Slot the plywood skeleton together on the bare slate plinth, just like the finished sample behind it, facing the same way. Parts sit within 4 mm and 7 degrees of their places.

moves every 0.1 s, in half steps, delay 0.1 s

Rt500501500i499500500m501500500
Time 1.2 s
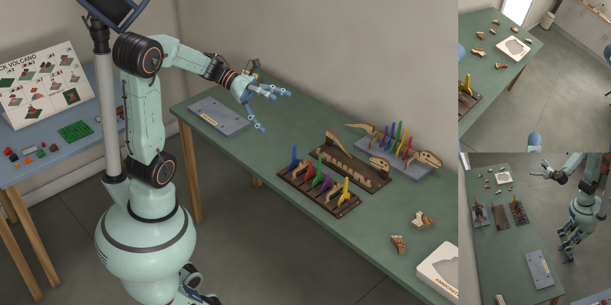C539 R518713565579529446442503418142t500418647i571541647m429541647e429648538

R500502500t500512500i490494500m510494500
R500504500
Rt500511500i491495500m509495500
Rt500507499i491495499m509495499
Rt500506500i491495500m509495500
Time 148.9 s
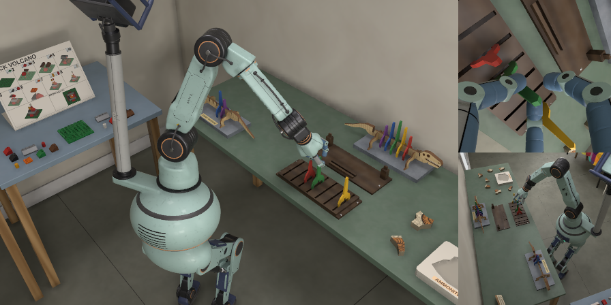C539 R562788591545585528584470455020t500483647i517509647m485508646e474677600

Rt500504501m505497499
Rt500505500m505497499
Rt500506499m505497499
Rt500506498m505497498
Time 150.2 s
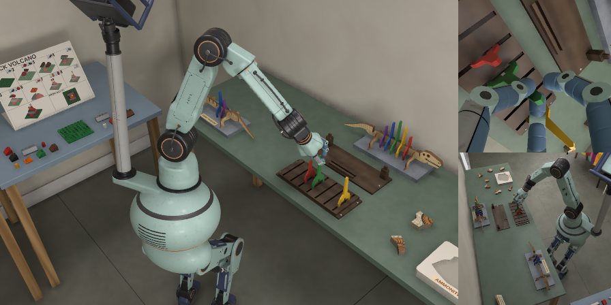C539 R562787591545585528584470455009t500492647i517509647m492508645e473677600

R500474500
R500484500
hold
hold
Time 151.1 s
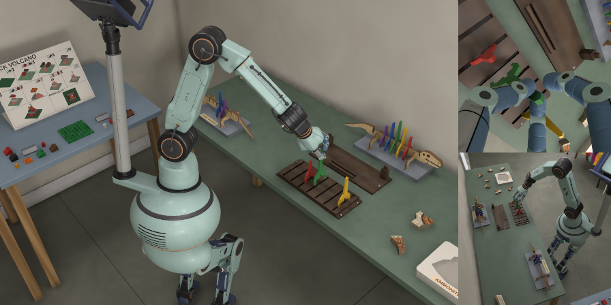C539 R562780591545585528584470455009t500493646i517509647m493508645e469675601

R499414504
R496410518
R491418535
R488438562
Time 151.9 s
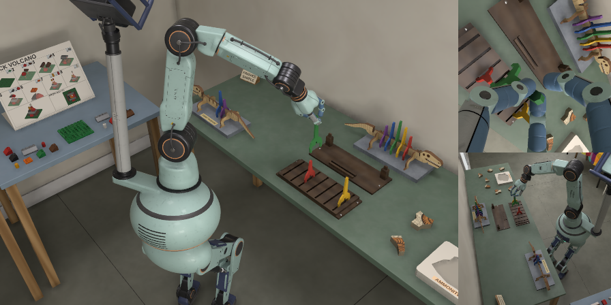C539 R558754609545585528584470455009t500493646i517509647m493508645e449671608

R474498608
R474498608
R473498607502500501500
R467498605
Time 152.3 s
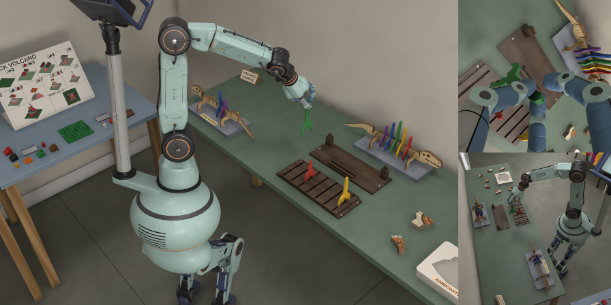C539 R553753633545585528584470455009t500493646i517509647m493508645e443670608

R463496604
R456492601504500501500
R448492598
R441492593
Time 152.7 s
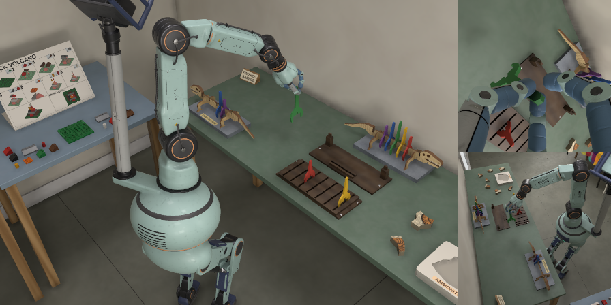C539 R544753655545585528584471454009t500493646i517509647m493508645e440670607

R435492589
R429490582
R423490580504500501500
R418490572
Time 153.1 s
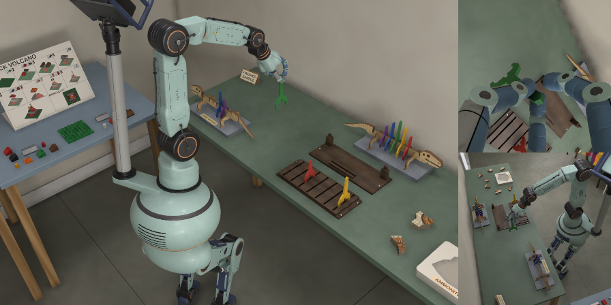C539 R530751675545585528584471454009t500493646i517509647m493508645e439670604

R411488567
R409486560501502503500
R407486555
R404486550503500503500
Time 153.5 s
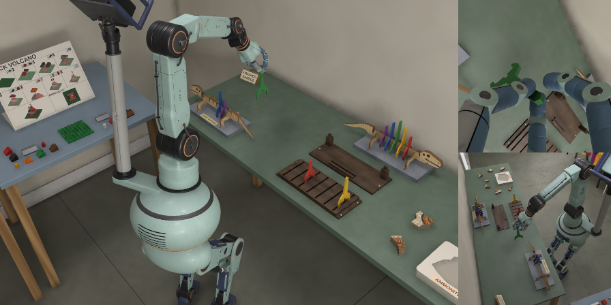C539 R511748690545585529584472454009t500493646i517509647m493508645e439669601

R401486546
R399486547
R401488548501500503500
R403494547
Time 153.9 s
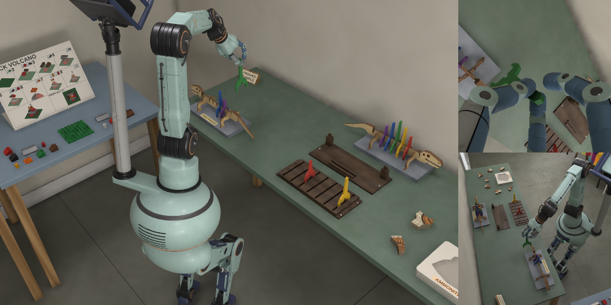C539 R490745700544585530584473453009t500493646i517509647m493508645e441669600

R408500545
R425522536501500503500
R443546528
R467570515
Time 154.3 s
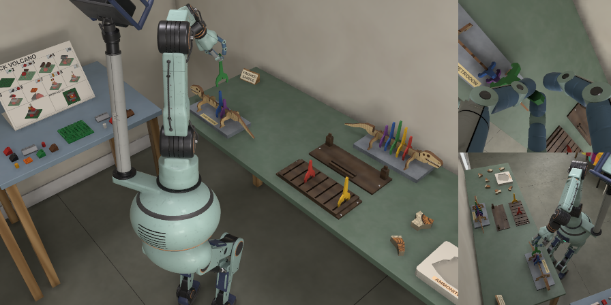C539 R470745709544585530584473453009t500493646i517509647m493508645e444670606

R484584509
R495590502
R500586500
R500568500
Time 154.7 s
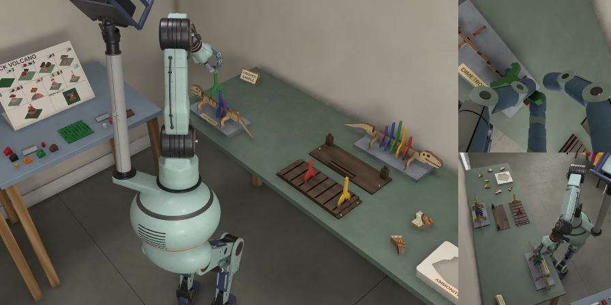C539 R466763712543585530584474453009t500493646i517509647m493508645e443672614

R500552500
R500526500
hold
hold
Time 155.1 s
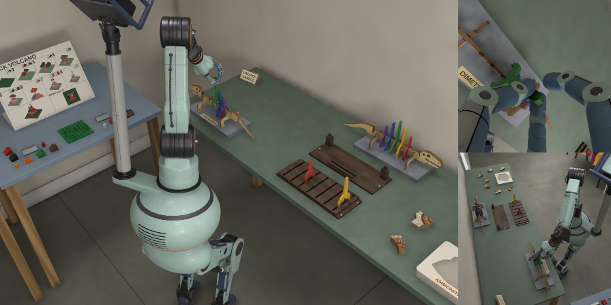C539 R466774712543585530584474453009t500493646i517509647m493508645e443673620

R500500500
hold
R498502499
R497506497
R497510497
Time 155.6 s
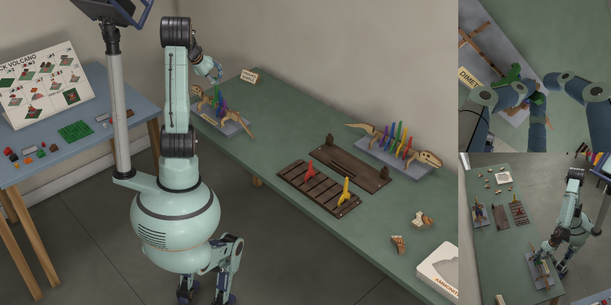C539 R466774712543585530584474453009t500493646i517509647m493508645e443673620

R498508499
R500508500
R500508500
R500512500
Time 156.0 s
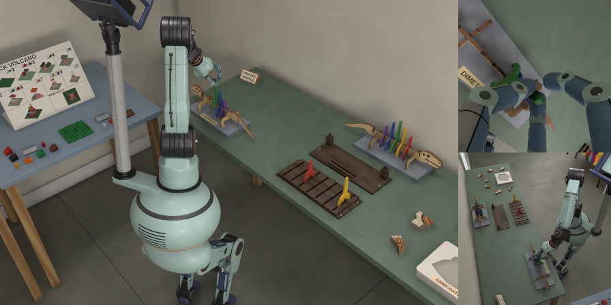C539 R465776711543585530584474453009t500493646i517509647m493508645e443673621

R500516500
R500518500
R500518500
R500518500
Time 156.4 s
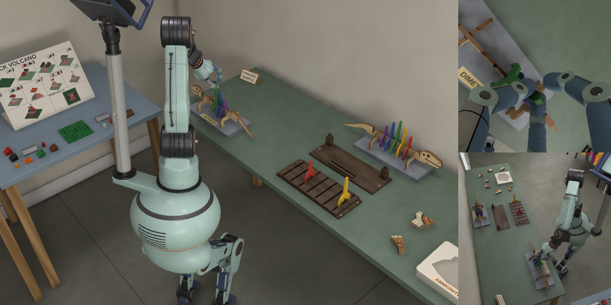C539 R465779711543585530584474453009t500493646i517509647m493508645e443674622

R500518500
R500514500
R500510500
hold
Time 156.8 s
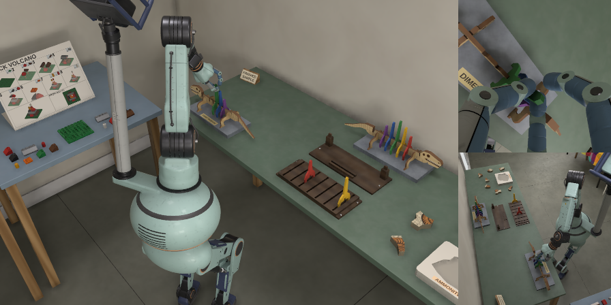C539 R465783711543585530584474453009t500493646i517509647m493508645e443675625

hold
hold
Rt500499500m502496498
Rt500499500m501500500
Rt500498500i502501500m498501500
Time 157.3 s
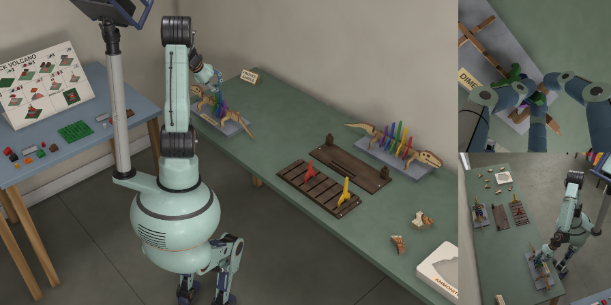C539 R465783711543585530584474453009t500493646i517509647m493509645e443675625

Rt500497499i504502500m496502500
Rt500497500i503502500m495502500
Rt500497500i499500500
Rt500494500i497498500m497500501
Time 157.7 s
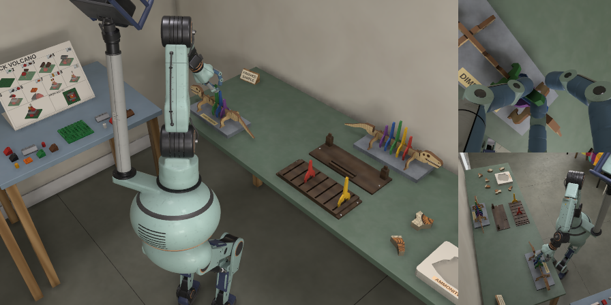C539 R465783711543585530584474453016t500489646i519511647m490510645e443675625

Rt500494500m497498501
hold
Rm498499501
Ri499500500m498499501
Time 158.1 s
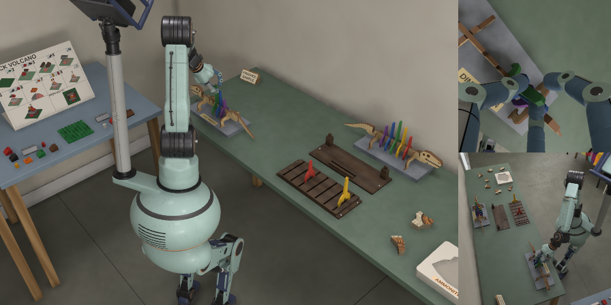C539 R465783711543585530584474453019t500483646i517509647m487510646e443675625

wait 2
R500482500t500499500i500501500m499501500
R501462498m499501500
R504442495
R511432489i501500500
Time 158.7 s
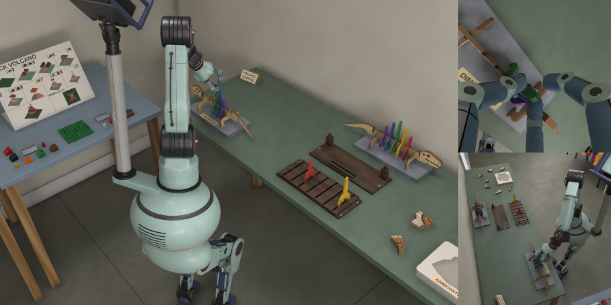C539 R465779711543585530584474453021t500482646i516510647m484509646e443674622

R526442478
R540466462
R559488445
R571504435497500501500
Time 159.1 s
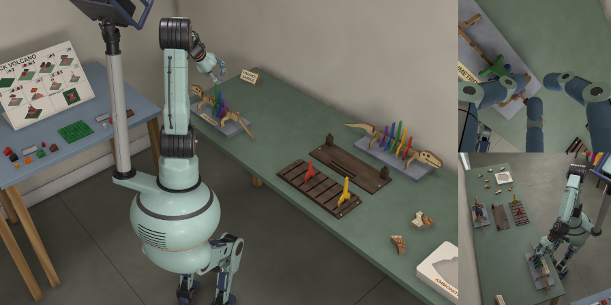C539 R470768706543585530584474453022t500482646i517510647m484510647e444671612

R579514427
R579516427498500499500
R578516424498500499500
R578514423
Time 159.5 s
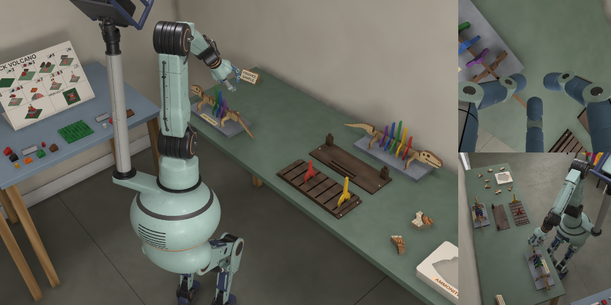C539 R487770691542586530585475453022t500482646i517510647m484510647e442669602

R576514424496500499500
R574514423
R573514420496500500500
R573514419
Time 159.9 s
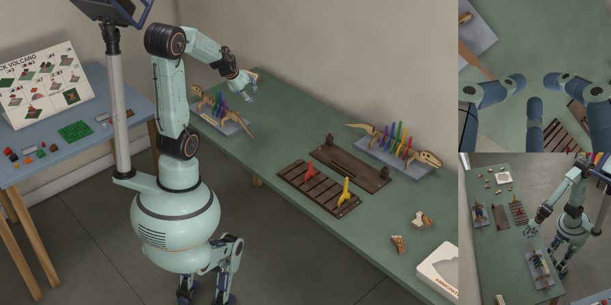C539 R503773675542586529585474454022t500482646i517510647m484510647e437669598

R571516418
R570516415496500499500
R567516412
R564516411496498500500
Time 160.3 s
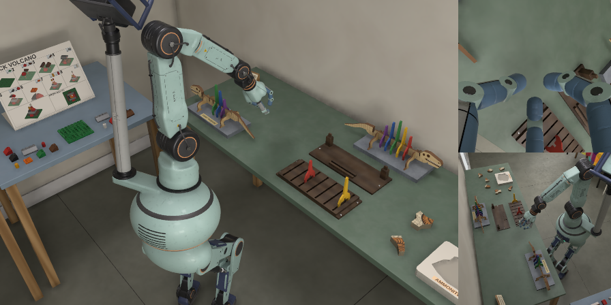C539 R519776657541587528585474454022t500482646i517510647m484510647e434669602

R562516410
R562516410
R560518407
R558516409496500499500
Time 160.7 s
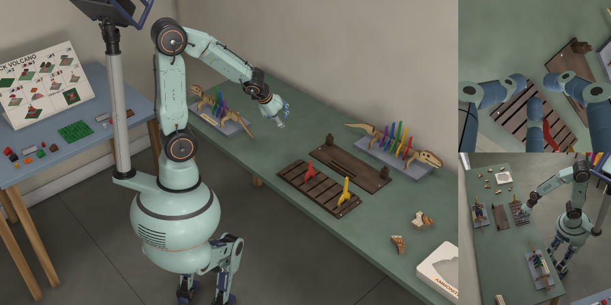C539 R530779640541587527585474455022t500482646i517510647m484510647e440670607

R555516410496500500500
R553516409496500500500
R554516407
R552514413
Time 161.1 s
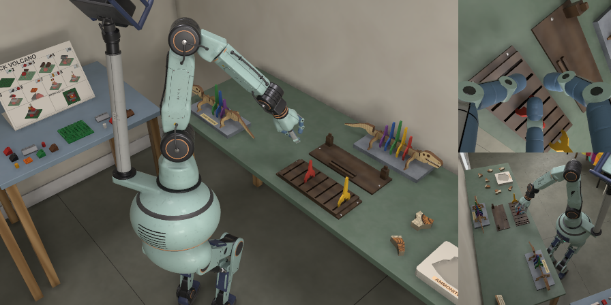C539 R544783617540588526586474456022t500482646i517510647m484510647e453672609

R545514427498498499500
R534514444
R520520465497500501500
R508526484
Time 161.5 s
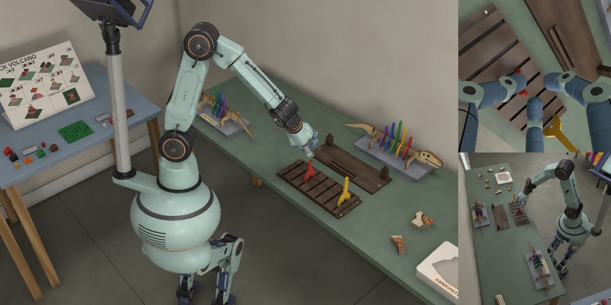C539 R554786601540588526586474457022t500482646i517510647m484510647e466674604

R504518495
hold
hold
R500500500
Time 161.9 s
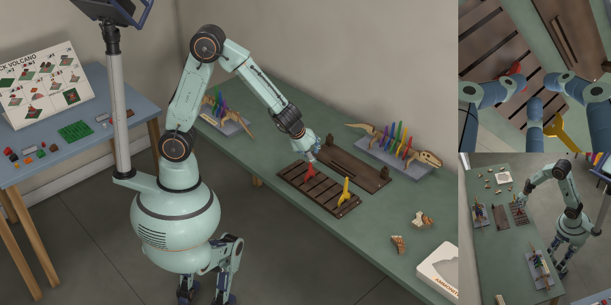C539 R556790599540588525586474457022t500482646i517510647m484510647e470676603

R500502500
R500512500
R500522500
R500526500
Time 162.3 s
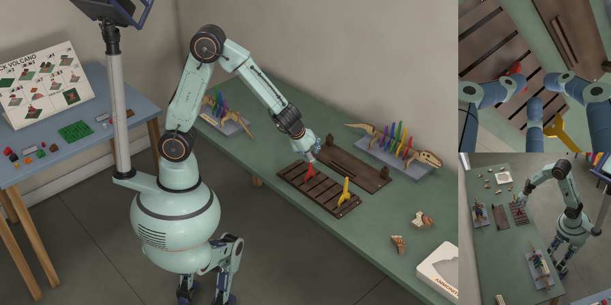C539 R555791599540588525586473457022t500482646i517510647m484510647e470676603

R500528500499502497500
R500528500
R498526499500500500500
R498516499
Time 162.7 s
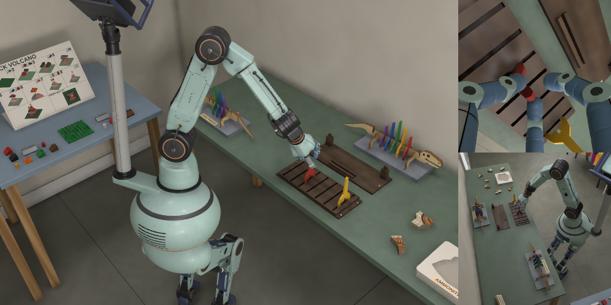C539 R556797599541588524585472456022t500482646i517510647m484510647e474677603

hold
R500500500
hold
Rt500504501m503498500
Rm505497498
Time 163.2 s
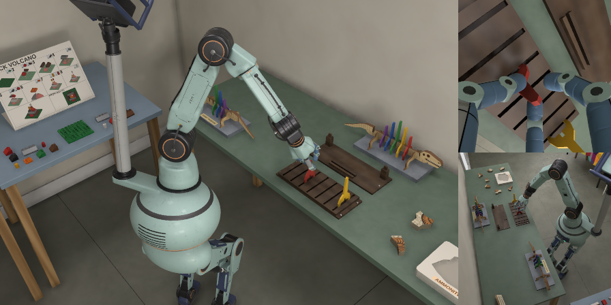C539 R555799599540588524586473456022t500482646i517510647m484510647e476678603

Rm506497498
Rt500504501m506496498
Rt500504500m505497498
Rt500505500m505497498
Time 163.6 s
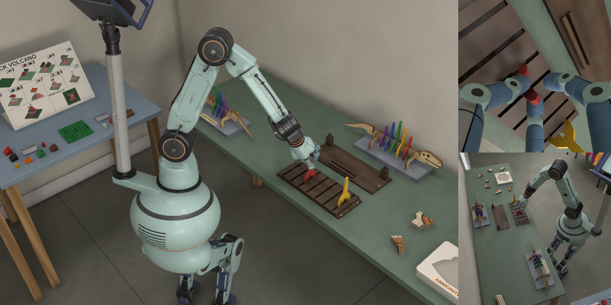C539 R555799599540588524586473456014t500486648i517510647m490506645e476678603

Rt500506499m505497498
Rt500507498m505496497
Rt500508497
Rt500510496
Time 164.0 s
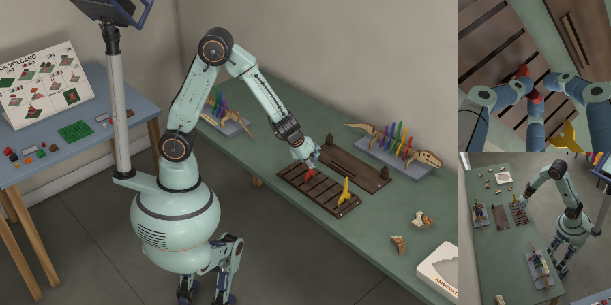C539 R555799599540588524586473456011t500490648i517510647m492506644e476678603

Rt500510495
Rt500510494
Rt500508495
R500498500
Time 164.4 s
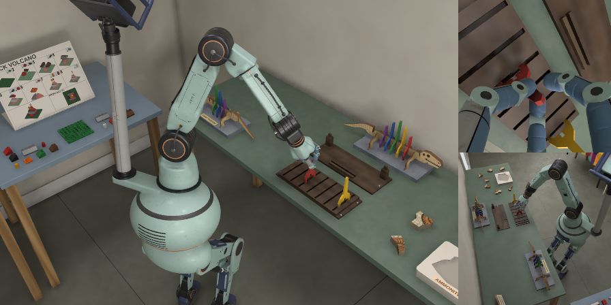C539 R555799599540588524586473456009t500493646i517510647m492508645e476678603

R500488500
R500478500
R500472500
R500474500
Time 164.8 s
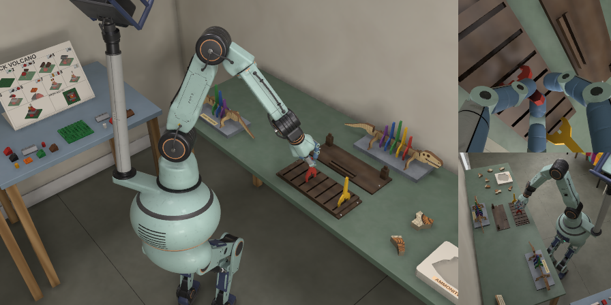C539 R555796599540588524586473456009t500493646i517510647m492509645e474677603

R500484500
hold
hold
hold
R498486506
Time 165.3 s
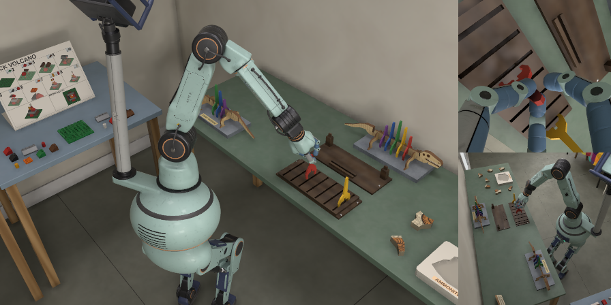C539 R555793599540588524586473456009t500493646i517510647m492509645e471676603

R492472516
R481468538
R473474560
R465476581
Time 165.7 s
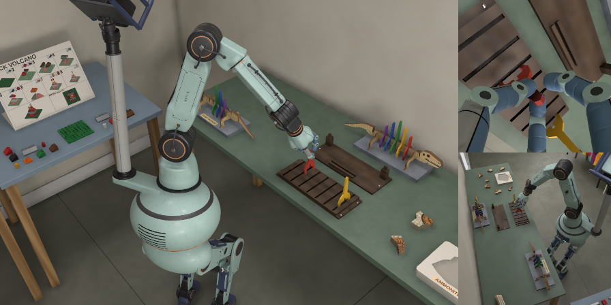C539 R553788603540588524586473456009t500493646i517510647m492509645e466674605

R459474591
R455472596
R455474596
R455474596
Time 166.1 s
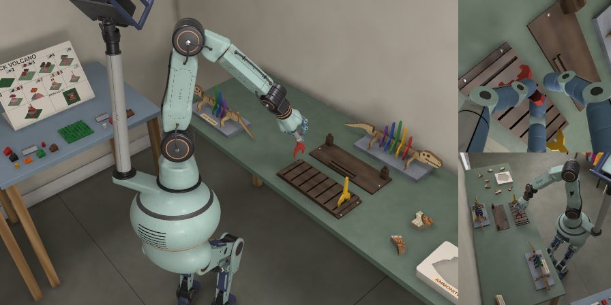C539 R545783622541588524586472456009t500493646i517510647m492509645e452672609

R455472596
R453472596
R451472595504500501500
R448472594
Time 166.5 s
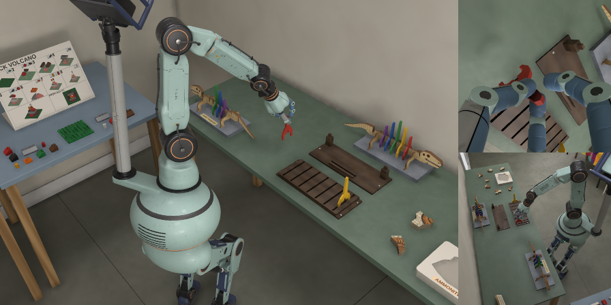C539 R535777643541588524586472457009t500493646i517510647m492509645e442670608

R444472592
R440472591
R437472587
R434472584
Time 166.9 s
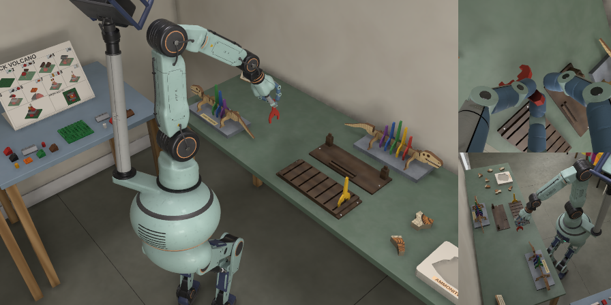C539 R523771663540588524586473457009t500493646i517510647m492509645e438670604

R431472581
R427472580
R426474577504498501500
R424476572
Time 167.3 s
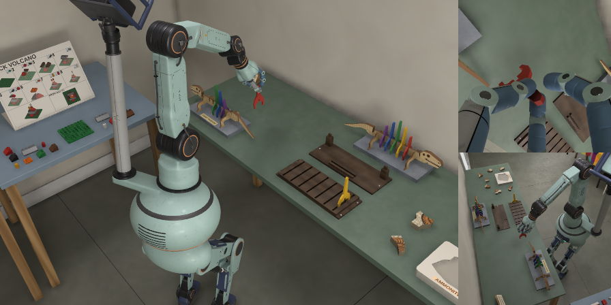C539 R508764681541588524586473457009t500493646i517510647m492509645e439669601

R420474570
R418472570501500503500
R416474569
R416474565
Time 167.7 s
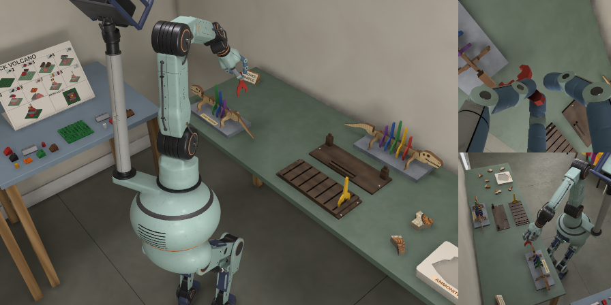C539 R491759696540588526586473457009t500493646i517510647m492509645e442670603

R414474564
R414476564
R417480563
R427494558
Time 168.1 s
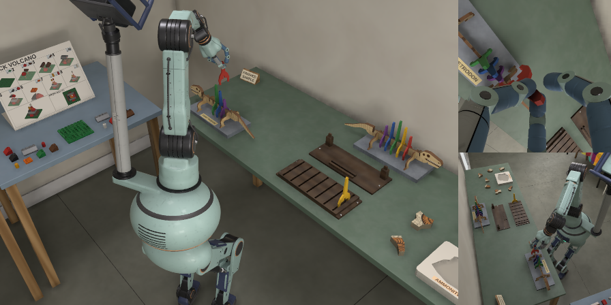C539 R472753710540588526586473457009t500493646i517510647m492509645e444671611

R439514548
R455542534
R473566522
R488582510502498501500
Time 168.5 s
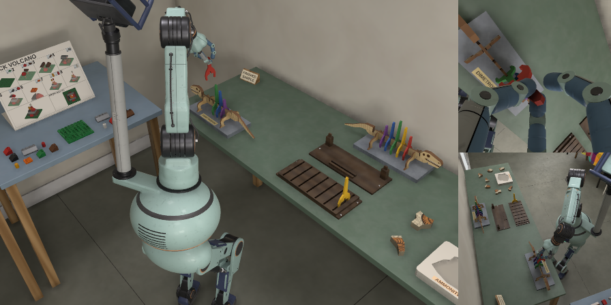C539 R458756720540588525586473457009t500493646i517510647m492509645e442674622

R497588503
R500590500
R500586500
R500568500
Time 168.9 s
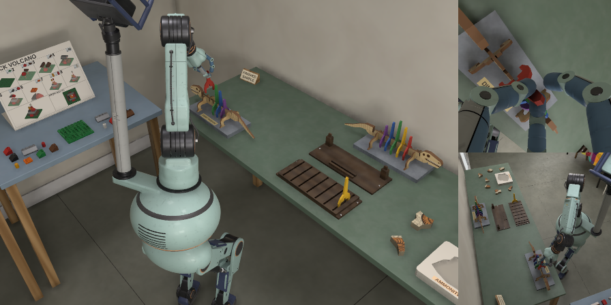C539 R457774722540588526586474457009t500493646i517510647m492509645e441677630

R501548498
R501526498
R500508500
hold
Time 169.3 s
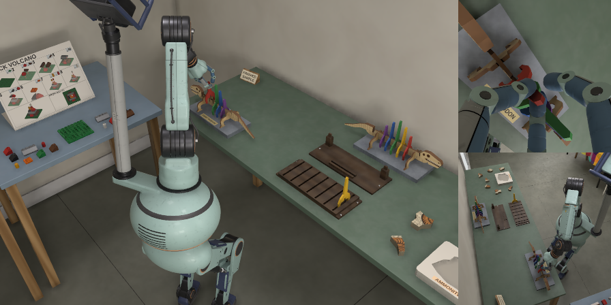C539 R457786722540588526587474457009t500493646i517510647m492509645e441679635

hold
R499502497501500503500
R499506497
R499506497
R500506500
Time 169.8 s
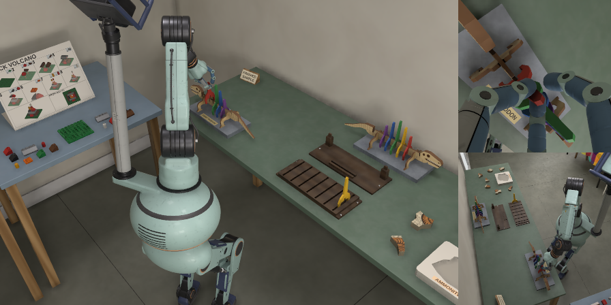C539 R456786722538588527587475457009t500493646i517510647m492509645e441679635

R500508500
R500510500
R500514500
R500516500
